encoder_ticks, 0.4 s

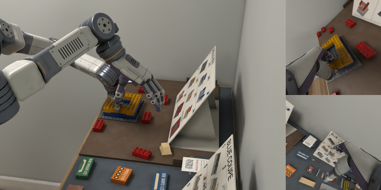R joints 106 26 -86 90 -109 85 -116, 620 -66 1224, 0 0 -100, 100 0 0, 96, tips 15 -12 123, 21 106 124, 4 106 125, -13 107 122, -28 104 102. L joints 30 60 -43 109 32 -112 119, 456 436 915, -1 0 -100, -2 -100 0, 14, tips 15 -26 124, 16 -66 125, 7 -45 63, -10 -43 56, -22 -42 51. Torso joints 764. Base. Camera 788 -1029 1742, -14 88 -45, 99 17 2
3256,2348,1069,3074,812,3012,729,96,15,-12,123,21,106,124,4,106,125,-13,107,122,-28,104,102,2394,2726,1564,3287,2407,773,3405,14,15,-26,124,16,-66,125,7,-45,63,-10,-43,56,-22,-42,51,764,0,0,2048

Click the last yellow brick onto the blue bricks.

3255,2342,1068,3065,812,3012,726,96,15,-12,123,21,106,124,4,106,125,-13,107,122,-28,104,102,2383,2714,1554,3259,2397,796,3401,0,18,-62,109,22,-31,109,7,-45,62,-10,-43,56,-21,-42,51,763,0,0,2048
